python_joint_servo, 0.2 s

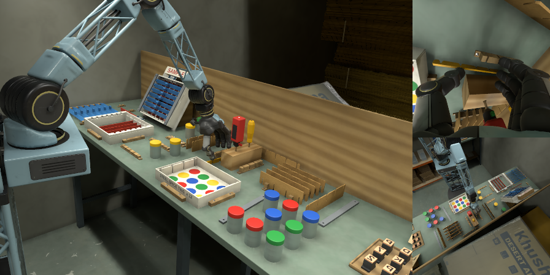R joints -26 47 -11 104 -2 11 -5, 781 183 56, 34 -4 -94, 84 45 28, 71, tips 0 -49 176, 30 46 178, 0 45 178, -30 46 178. Torso joints 595. Base. Camera 17 -1020 672, 47 80 -37, 87 -48 6
arm.servo_j([-0.446, 0.825, -0.193, 1.812, -0.042, 0.200, -0.089])
arm.gripper.move(0.071)
arm.move_thumb(0.000, -0.049, 0.176)
arm.move_index(0.030, 0.046, 0.178)
arm.move_middle(0.000, 0.045, 0.178)
arm.move_ring(-0.030, 0.046, 0.178)
torso.move(0.595)
base.move(0.000, 0.000, 0.000)

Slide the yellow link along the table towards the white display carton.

arm.servo_j([-0.444, 0.826, -0.192, 1.823, -0.041, 0.172, -0.089])
arm.move_index(0.030, 0.043, 0.178)
arm.move_middle(0.000, 0.042, 0.178)
arm.move_ring(-0.030, 0.042, 0.178)
base.move(0.000, 0.000, -0.001)
